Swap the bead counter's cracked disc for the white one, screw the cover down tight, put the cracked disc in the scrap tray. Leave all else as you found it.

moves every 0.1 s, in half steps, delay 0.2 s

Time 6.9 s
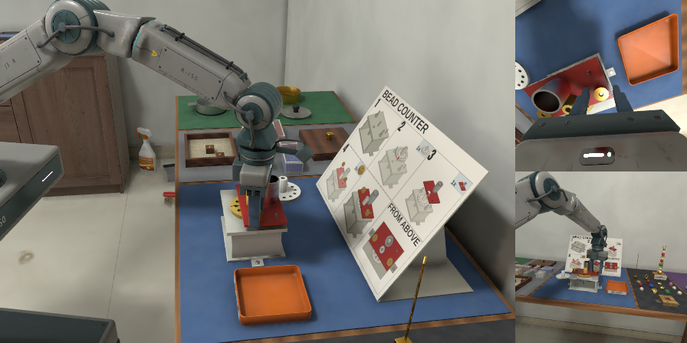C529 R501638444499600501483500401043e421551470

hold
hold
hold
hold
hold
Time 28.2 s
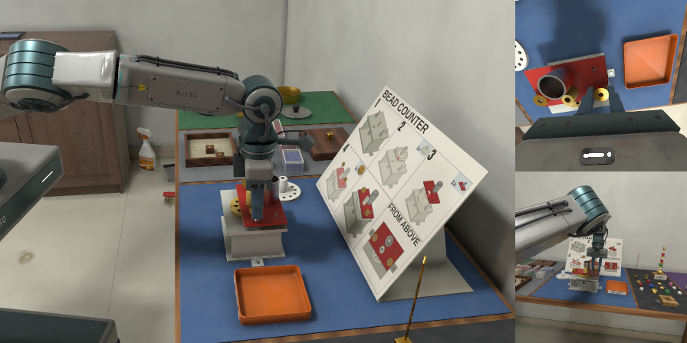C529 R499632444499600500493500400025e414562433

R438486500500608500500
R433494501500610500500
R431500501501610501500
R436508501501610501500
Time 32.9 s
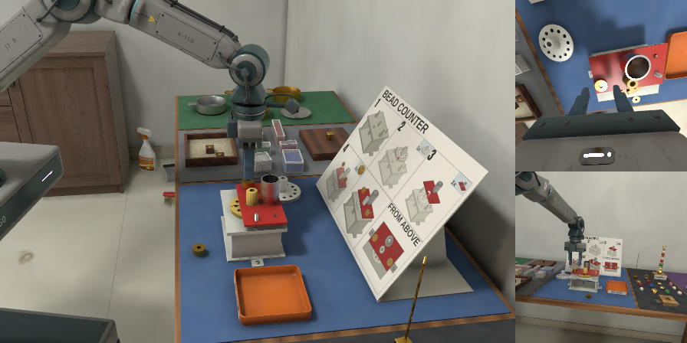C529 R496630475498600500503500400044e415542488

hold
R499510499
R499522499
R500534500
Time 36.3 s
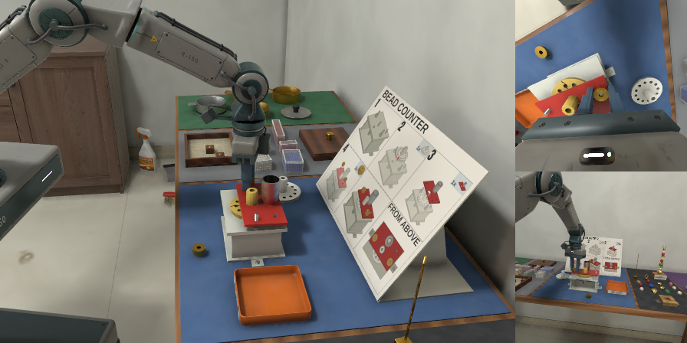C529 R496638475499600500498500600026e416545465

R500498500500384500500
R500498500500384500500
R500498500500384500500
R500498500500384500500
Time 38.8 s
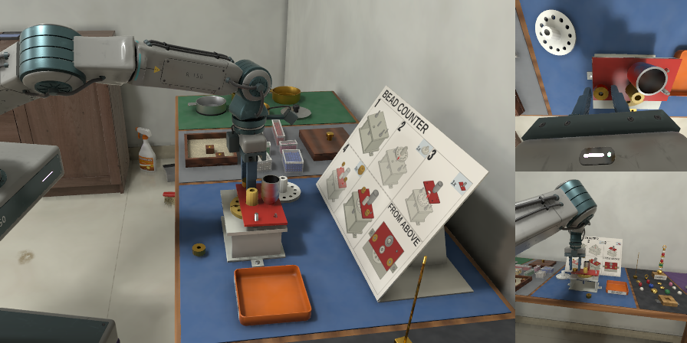C529 R497637475500600500519500402037e417559442

R499500501500614500500
R500500500500616500500
R500500500500616500500
R500500500500616500500e498484518
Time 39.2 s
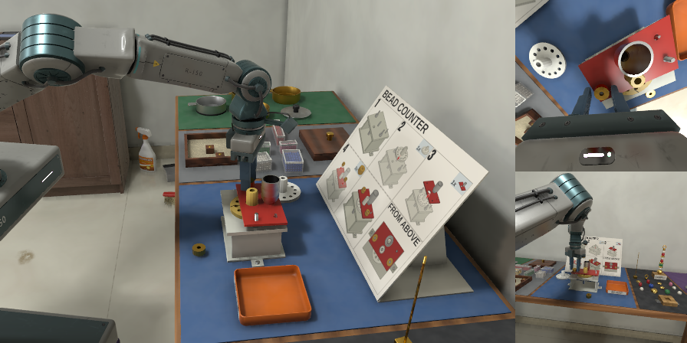C529 R496637475499600500455500410037e417554447

R500500500500614500500
R499500499500614500500
R500500500500616500500
R500500500500616500500
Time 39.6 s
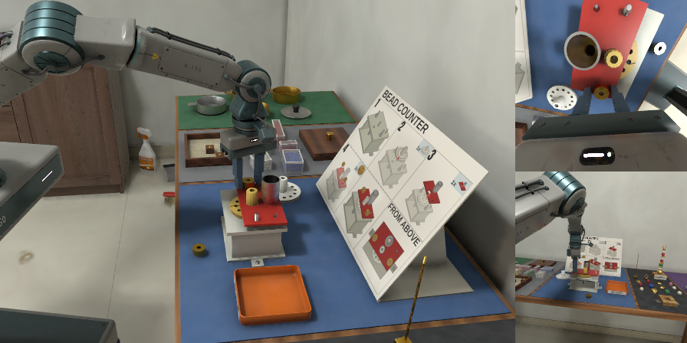C529 R496637475499600500404499470037e416551451

R501500499500616500500
R500500500500616500500
R499498501500616500500
R499500501500614500500
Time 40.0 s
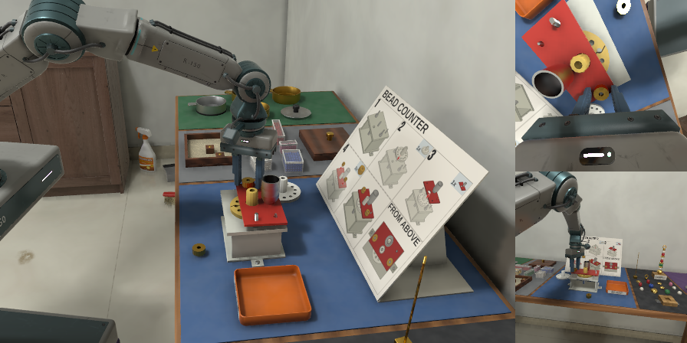C529 R497637475499600500413499549037e416547458

R501500499500614500500e499492523
R500500500500616500500
R499500499500616500500
R500500500500616500500
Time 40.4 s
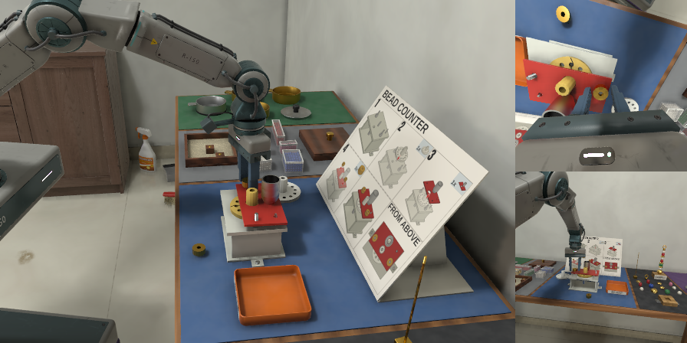C529 R496637475499600500475500597037e416545463

R500500500500614500500
R500500500500614500500
R500500500500616500500
R500500500500616500500
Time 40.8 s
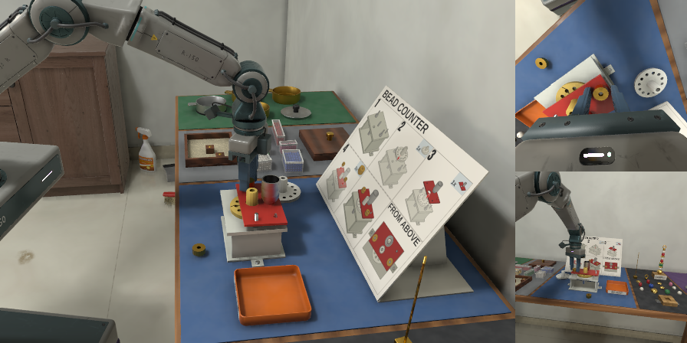C529 R496637475499600500562501579037e416544470

R500500500500616500500
R500500500500614500500e499498525
R500500500500616500500
R499500499500616500500
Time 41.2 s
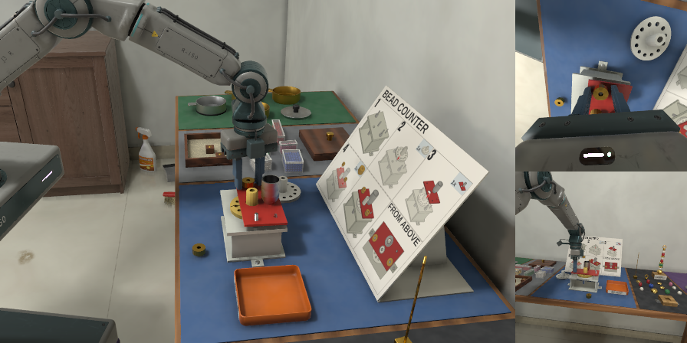C529 R496638475499600500598501519037e416543476

R500500500500616500500
R500500500500614500500
R500500500500614500500
R499500499500616500500
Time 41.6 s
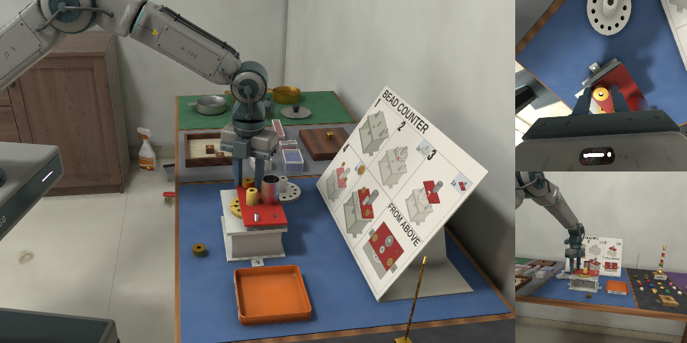C529 R496638475499600500581501442037e416543482

R499500501499616501500
R500502500499590501500
R500500500499548499500
hold
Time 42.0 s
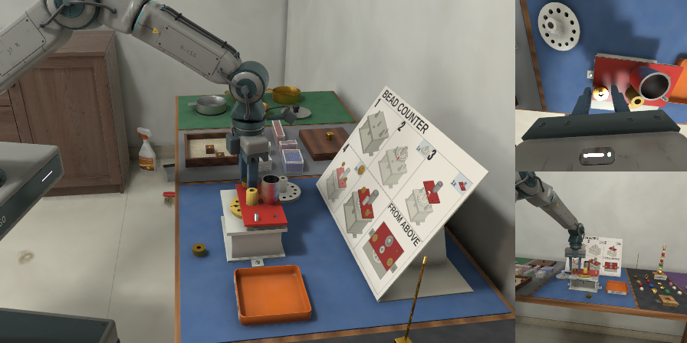C529 R496638475498600500515501401037e417545488

R500498500
R501500501500498500478
hold
hold
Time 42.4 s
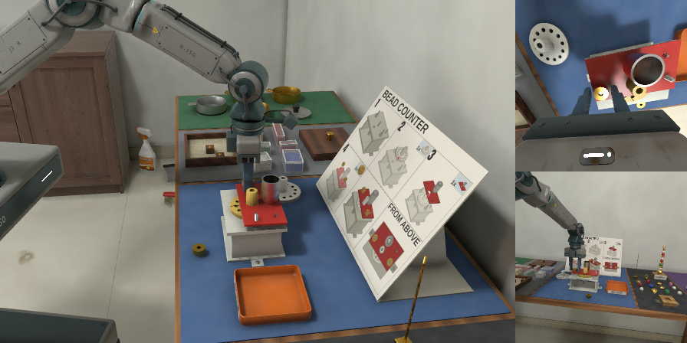C529 R496638475499600500503500400031e417544489

hold
R500500500500476500500
R500500500500434500500e499496474
R500500500500398500500
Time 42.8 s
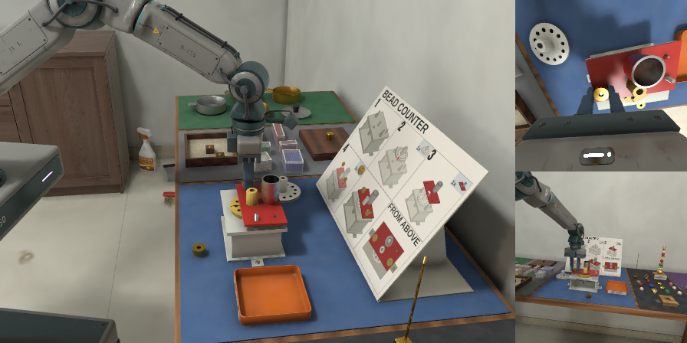C529 R496638475499600500504500400025e417544489

R500500500500386500500
R500500500500384500500
R500500500500384500500
R500500500500384500500
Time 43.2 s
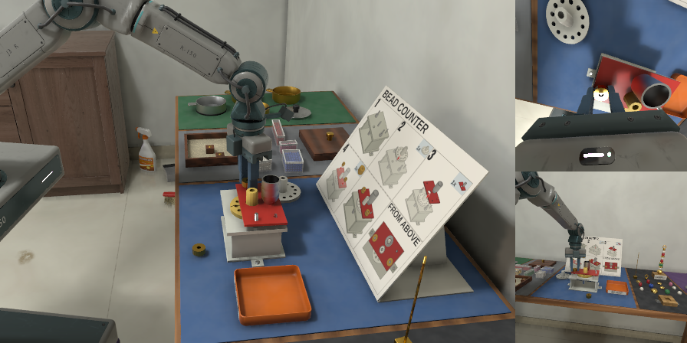C529 R496638475499600500574501433025e416543482

R500500500500386500500
R500500500500386500500
R500500500500384500500
R500500500500384500500
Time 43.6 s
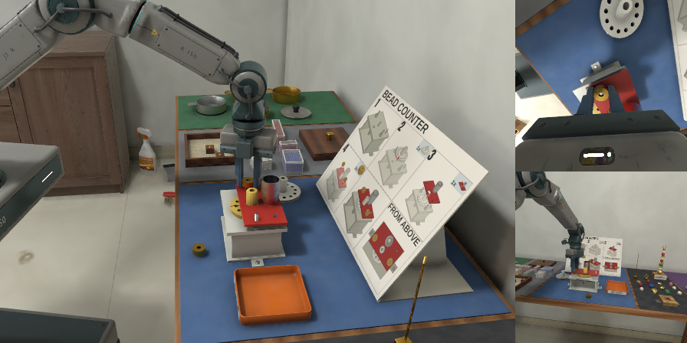C529 R496638475499600500600501497025e416543476

R501500499500384500500e501504462
R501500499500384500500
R501500499500384500500
R500500500500384500500
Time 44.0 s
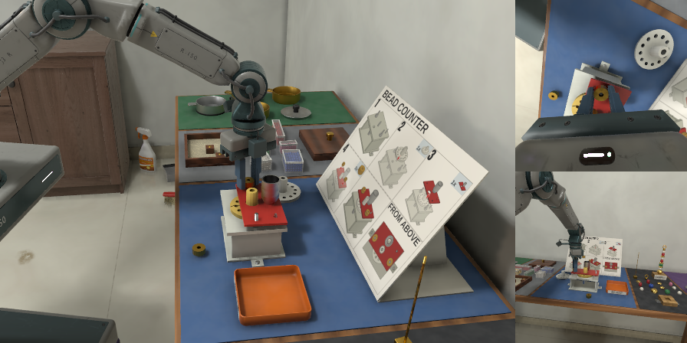C529 R496638475499600500563500577025e416543469

R500500500500384500500
R500500500500386500500
R500500500499386501500
R500500500499384501500
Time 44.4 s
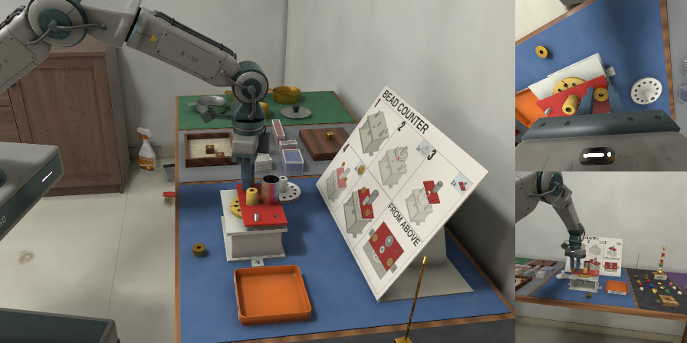C529 R496637475500600500497500600025e416545463

R500500500500384500500e502514466
R500500500500384500500
R500500500500384500500
R500500500500384500500
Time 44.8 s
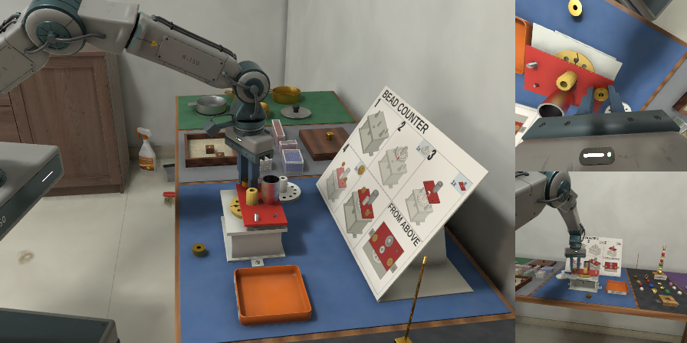C529 R496637475499600500426499567025e416547457

R500500500500384500500
R500500500500384500500
R500498500500384500500e503520470
R500498500500386500500
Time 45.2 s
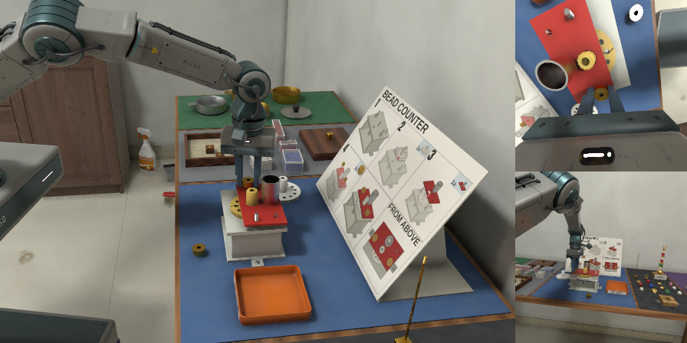C529 R496637475499600500400499492025e416550452

R500498500500386500500
R500498500500384500500
R500496500500384500500
R500496500500384500500e503522476
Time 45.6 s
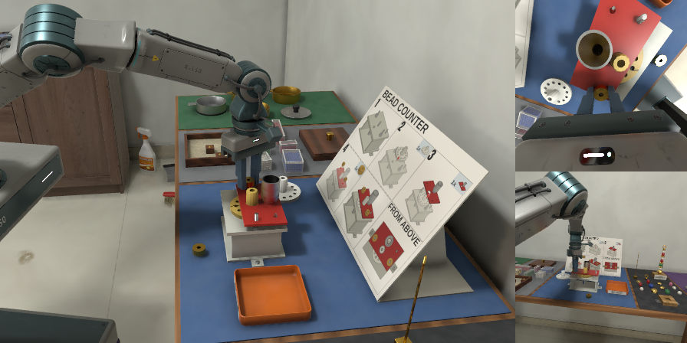C529 R496637475499600500445500416025e417554447

R500496500500384500500
R500496500500408500500
R500496500500452500500
hold
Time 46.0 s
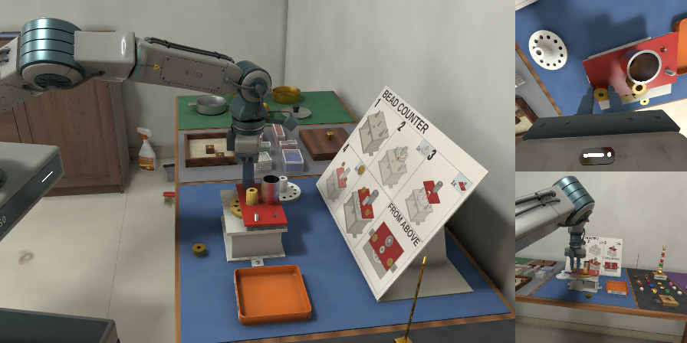C529 R496637475500600500512500401025e417558443

hold
R500496500500500500512
hold
R500498500499508501500
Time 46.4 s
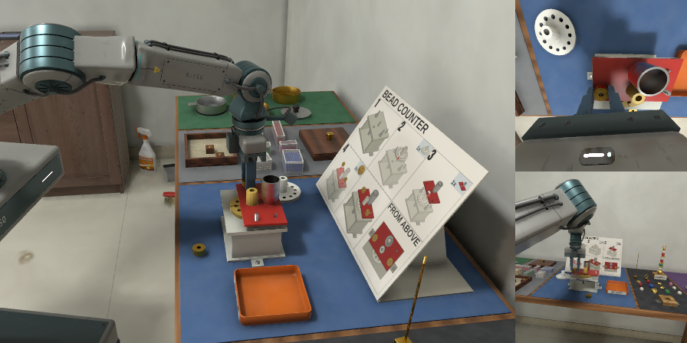C529 R497637475500600500524500403037e417558442

R500502500499546501500
R499502501500586500500
R499500501501610499500e496482514
R500500500500616500500
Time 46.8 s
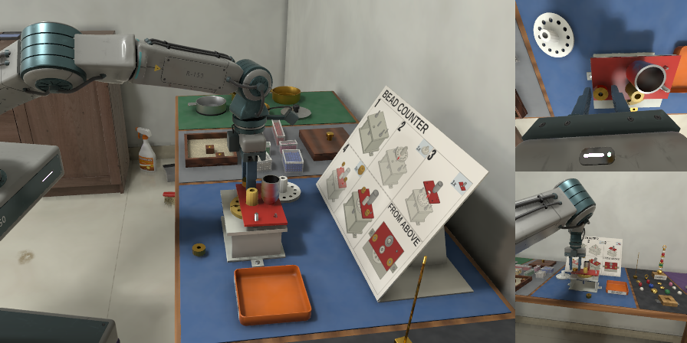C529 R497637475499600500504500400037e417557444

R499500499500616500500
R500500500500616500500
R499498499500616500500
R500500500500616500500
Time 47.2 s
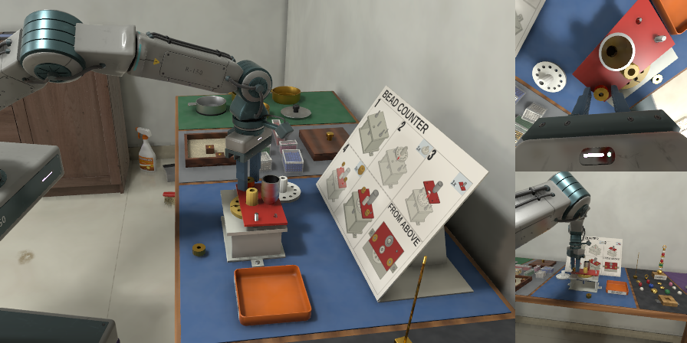C529 R497637475499600500431500428037e417553449

R500500500500614500500e497486521
R499500501500614500500
R500500500500616500500
R500500503500616500500
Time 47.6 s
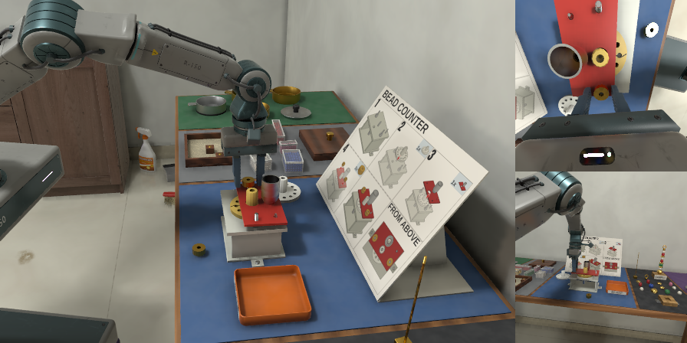C529 R496637475499600500401499510037e416549453

R500500500500616500500
R499500499500616500500
R500500500500614500500
R500498500500614500500e500492524
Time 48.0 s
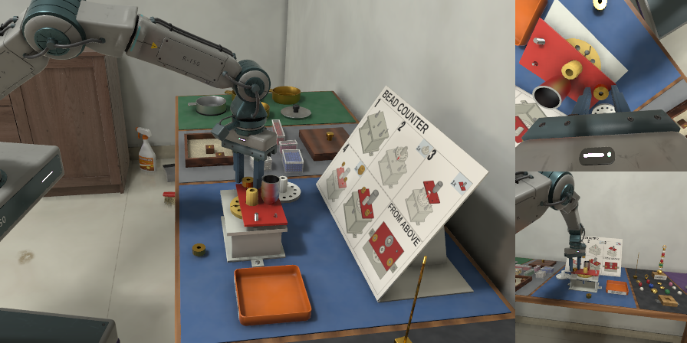C529 R496637475499600500432499573037e416546460

R500500500500616500500
R499500499500616500500
R499500501500616500500
R500500500500616500500
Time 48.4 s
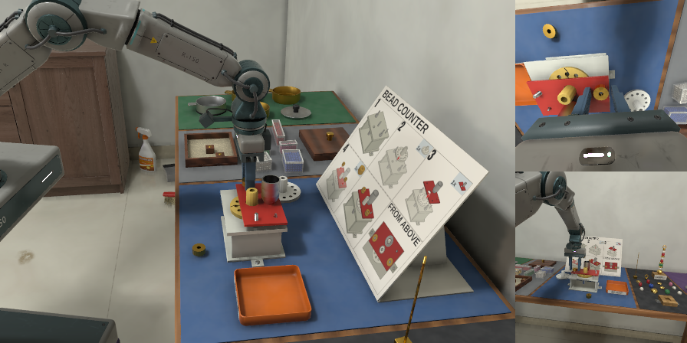C529 R496637475499600500506500600037e416544465

R501500499500616500500
R500500500500614500500
R500500500500614500500
R500500500500614500500
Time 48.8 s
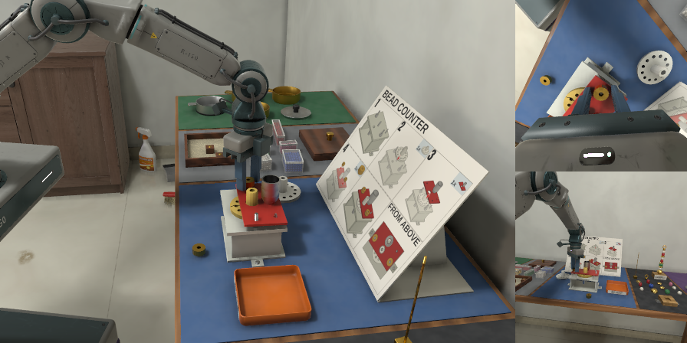C529 R496637475499600500583501556037e416543472

R500500500500616500500e500498524
R500500500500616500500
R499500499500616500500
R499500501500616500500
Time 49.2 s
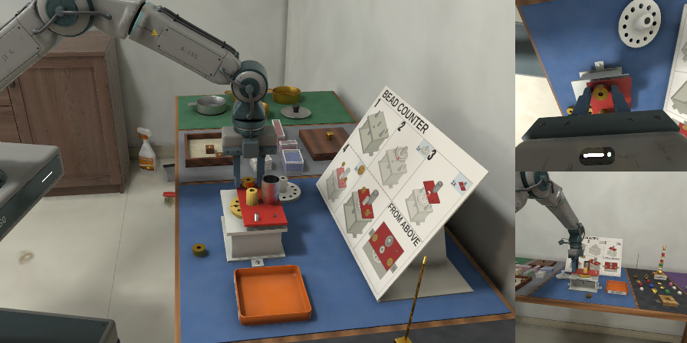C529 R496637475499600500598501479037e416543478

R499500501500616500500
R500500500500614500500
R500500500500614500500
R500500500499608501500
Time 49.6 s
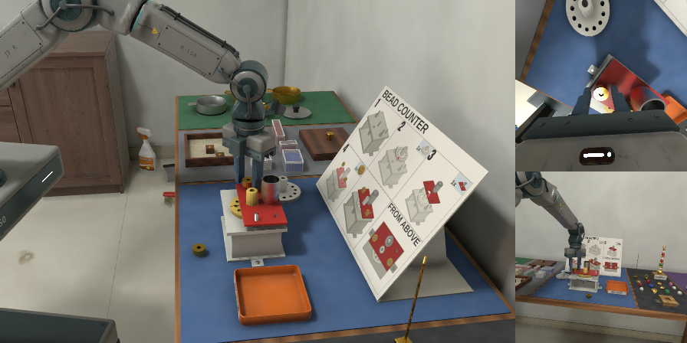C529 R496637475499600501560501420037e416543484

R500502500499570501500
R501502499499528499500
hold
R500498500500500500478
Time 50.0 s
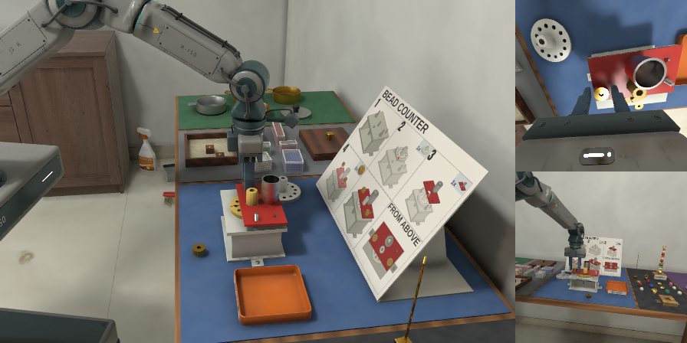C529 R496638475498600500504500400037e417545488

hold
R500500500
hold
R500500500500492500500
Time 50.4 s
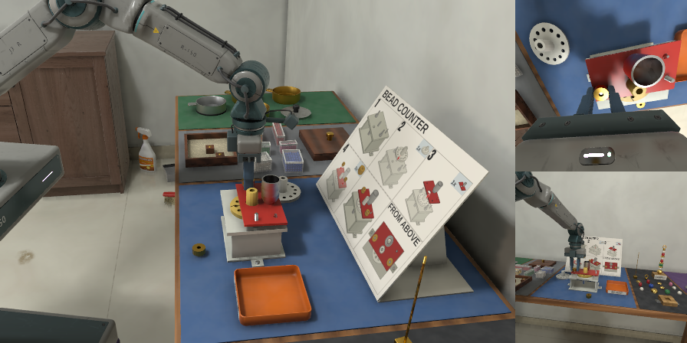C529 R496637475499600500503500400026e417544489

R500500500500456500500
R500500500500414500500
R500500500500390500500
R500500500500384500500e498494462
R500500500500384500500
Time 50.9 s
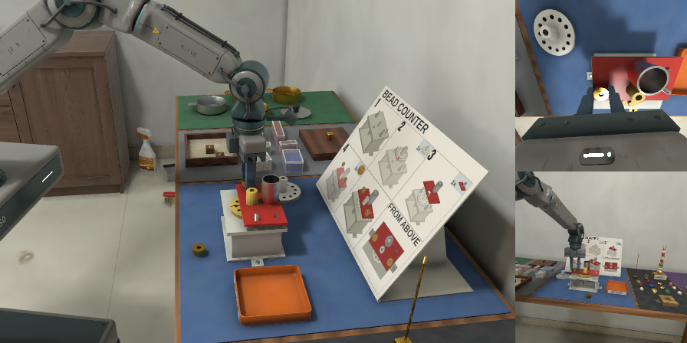C529 R496637475499600500550500413026e416544485

R500500500500384500500
R500500500500384500500
R500500500501384501500
R500500500501384501500
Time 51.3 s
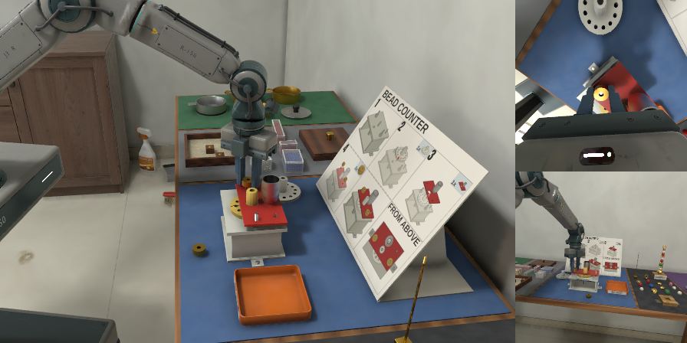C529 R496637475499600500595501467026e416543478

R500500500500384500500
R500500500500386500500
R500500500500386500500
R500500500500384500500
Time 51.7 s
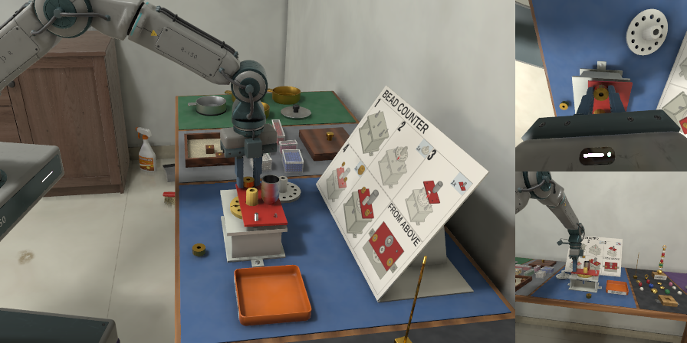C529 R496637475499600500589501546026e416543472

R500500500500384500500e502508463
R500500500500384500500
R500500500500384500500
R500500500500384500500
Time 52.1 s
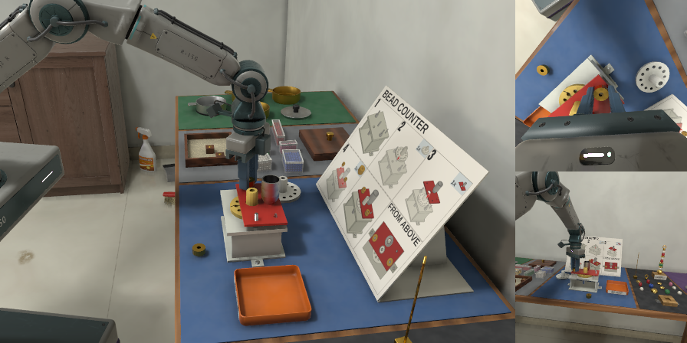C529 R496637475499600500518500598026e416544465

R500500500500384500500
R500500500500384500500
R500500500500386500500
R500500500500386500500
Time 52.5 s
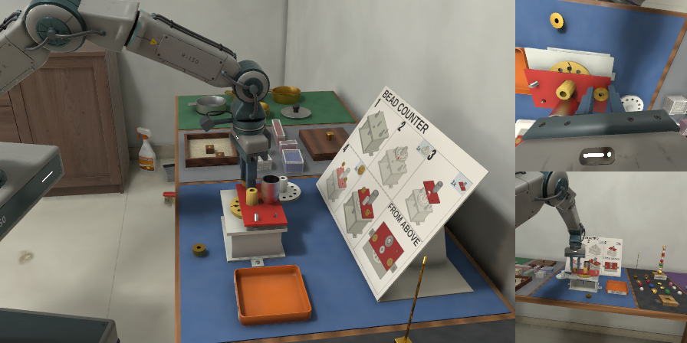C529 R496637475499600501441499580026e416546459

R500500500500384500500e503518468
R500500500500384500500
R500500500500384500500
R500500500500384500500
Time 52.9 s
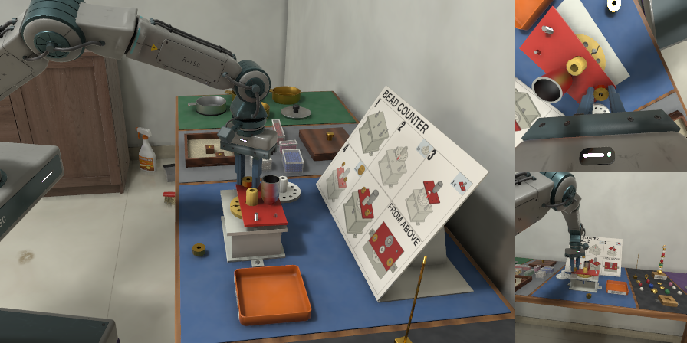C529 R496637475499600501403499523026e416550453

R500498500500384500500
R500498500500384500500
R500498500500384500500e503520473
R500498500500384500500
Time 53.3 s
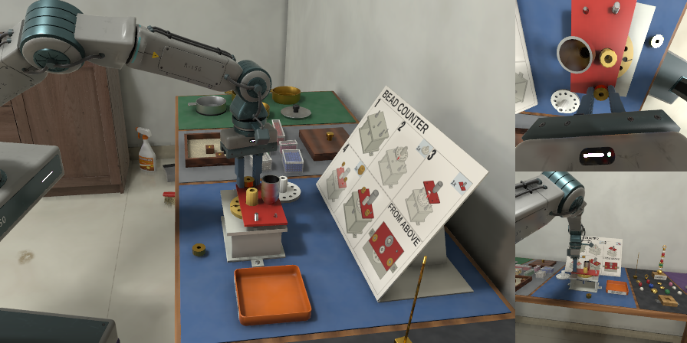C529 R496637475499600500417499445026e417553449

R500496500500386500500
R500496500500386500500
R500498500500392500500
R501500499500428500500e501518483
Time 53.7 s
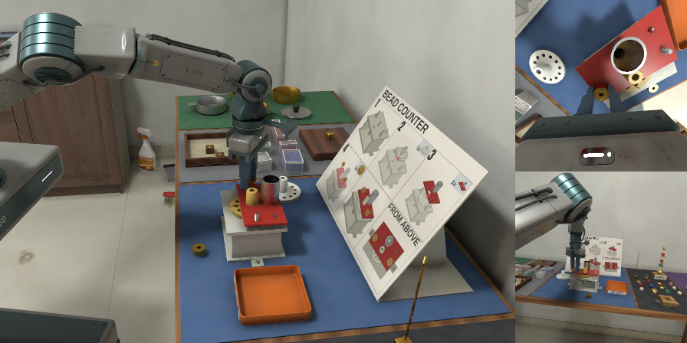C529 R496636475499600500492500400026e417557444

hold
R500500500
hold
hold
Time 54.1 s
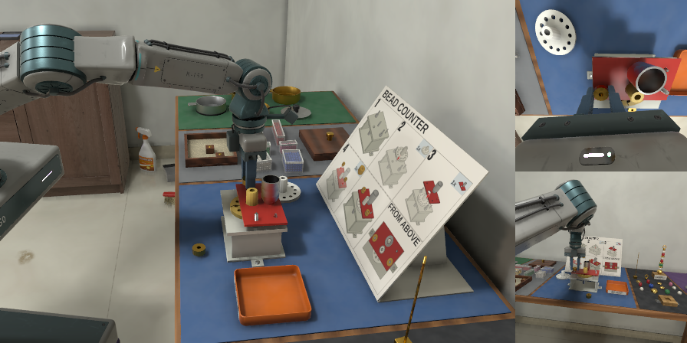C529 R497636475499600500524500403026e417559442

R500486500
R497474500500506500500
R485468495500538500500
R469474490500576500500
R455480486500598500500
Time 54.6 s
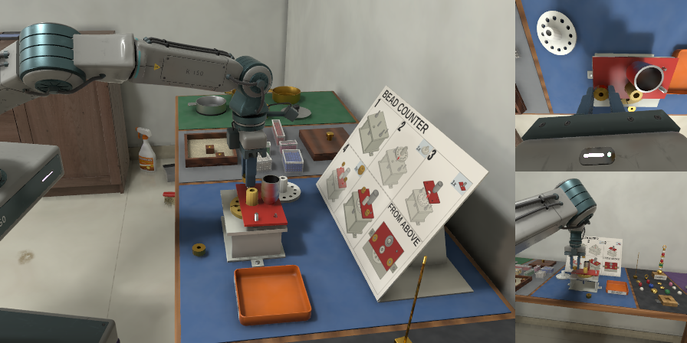C529 R496632475499600500514500401026e416556442

R446488484500602500500
R441496483500604500500
R440500481500604500500
R444506483500604500500e457452506
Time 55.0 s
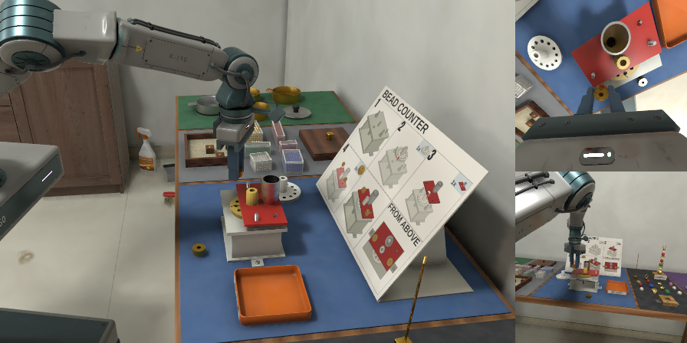C529 R485630472499600500447500415026e407544442

R450512486500604500500e466460509
R460522488501604501500
R468528491501604501500
R473536494500604500500
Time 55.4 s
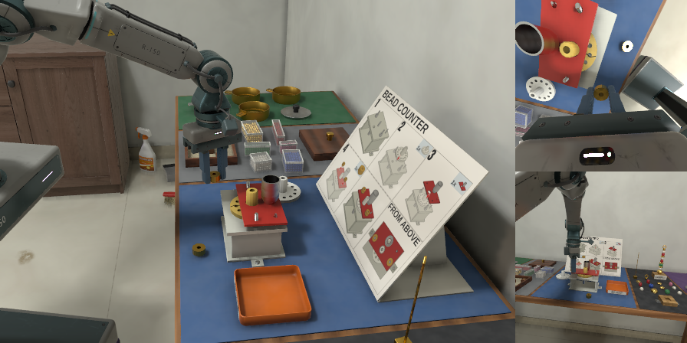C529 R476632469500600500407500464026e400535444

R478542493500604500500
R482546495500604500500
R486550494500606500500
R490552498500604500500
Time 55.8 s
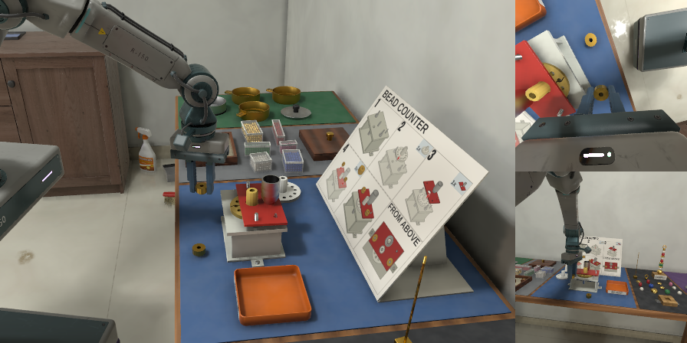C529 R471640467499600501407499536026e400532450

R492554500500604500500
R494556500500598500500
R496554498500588500500
R499544499500556500500
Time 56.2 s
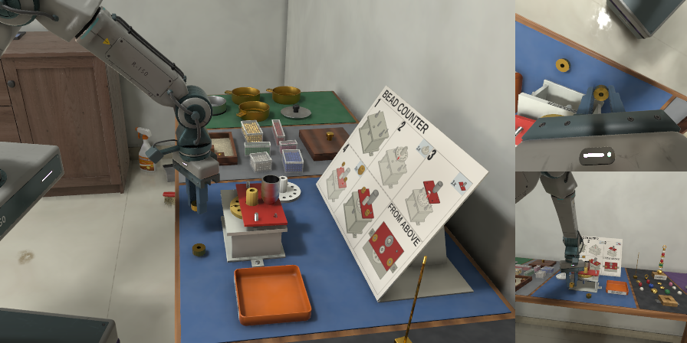C529 R469651467499600501454499589026e404534457

R500534500
R500520500500504500500
R500512500500500500518
hold
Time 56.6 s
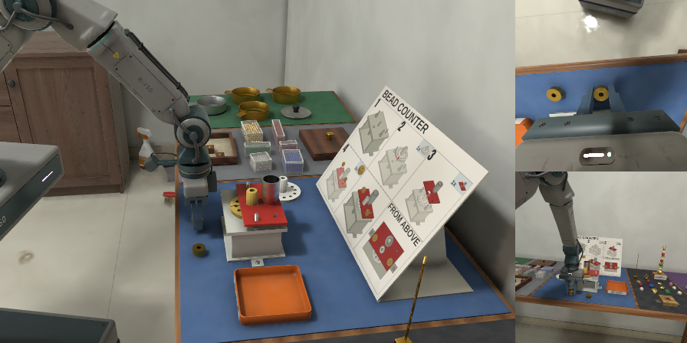C529 R468659467499600500486499599026e408537459

hold
hold
hold
hold
R500486500500502500500
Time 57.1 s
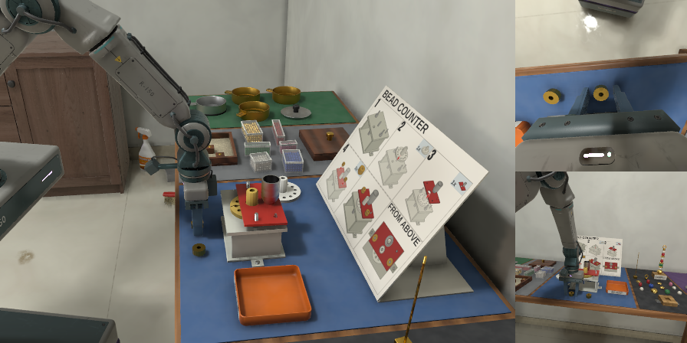C529 R468660467499600500486499599044e408537459

R500470500500508497500
R503454500499532490500
R504444499501560483503
R508442500504580478500
R510446499508588474500
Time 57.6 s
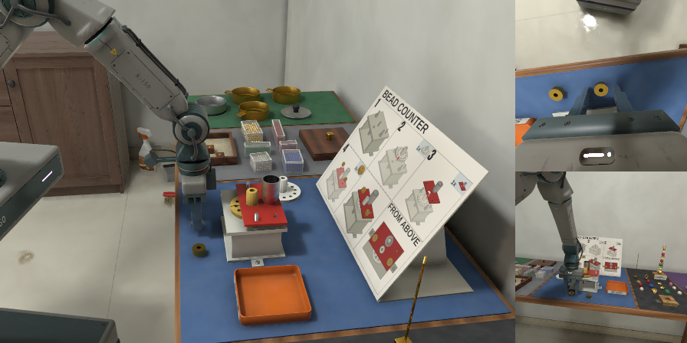C529 R469654467504600500501500600045e403531462

R514450498513590472500e459462532
R519452497516590473504e460468530
R521456497520590471500
R523460498526590472500
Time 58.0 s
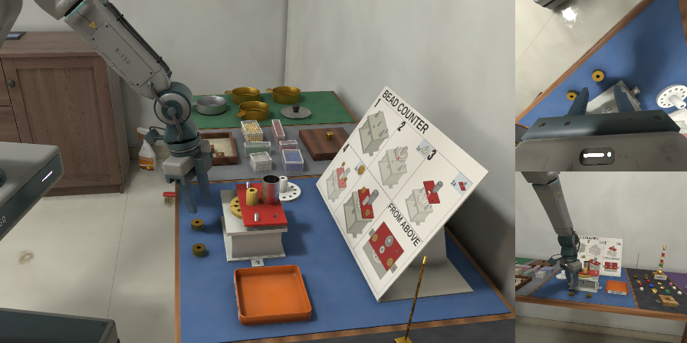C529 R472641466523597498563486576051e394523470

R527460497530588470500
R530462495534586469503
R533466495537584469500
R534470493540582470500
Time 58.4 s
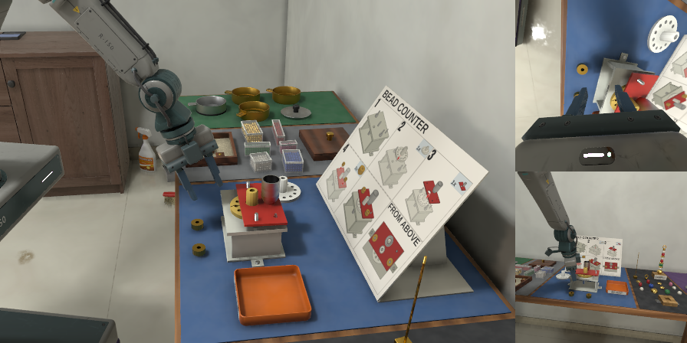C529 R477634466541591496589460521054e389519476

R539472495544578468500
R541474495548576467504
R543478491553574466500
R544480492557572468500
